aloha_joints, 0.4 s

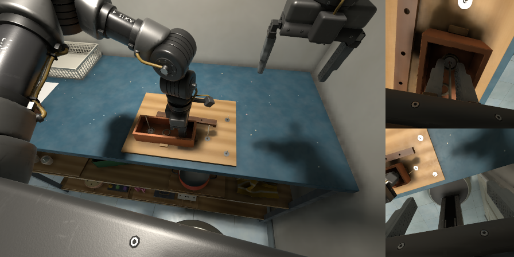R joints 155 7 -137 107 -38 52 -172, 457 -115 329, 0 0 -100, 0 -100 0, 110. L joints 107 17 -115 117 -65 5 103, 449 127 52, 0 0 -100, -100 -9 0, 18. Torso joints 716. Camera 122 17 542, 57 13 -81, 22 -98 0
[1.859, 0.289, -2.014, 2.034, -1.128, 0.090, 1.794, 0.16, 2.701, 0.124, -2.385, 1.869, -0.655, 0.909, -3.008, 1.00, 0.716]

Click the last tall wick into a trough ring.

[1.979, 0.215, -1.922, 1.988, -1.173, 0.261, 1.846, 0.16, 2.699, 0.125, -2.388, 1.867, -0.655, 0.909, -3.011, 1.00, 0.716]
